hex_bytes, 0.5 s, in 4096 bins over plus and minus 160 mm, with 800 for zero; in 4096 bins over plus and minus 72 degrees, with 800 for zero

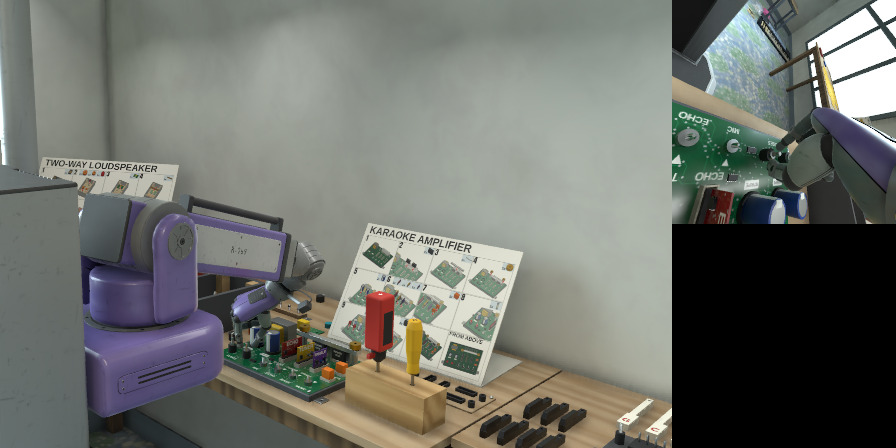R -179 594 1554, -12 93 35, -96 -1 -30, 0, tips 21 32 122, 21 63 123, 6 29 74, -8 26 70, -18 29 63. Base. Camera 646, 1 21 98, 100 -3 0

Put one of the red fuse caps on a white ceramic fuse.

6E875A692838801889FFF800800800800811800800800800800800800800800800800800800
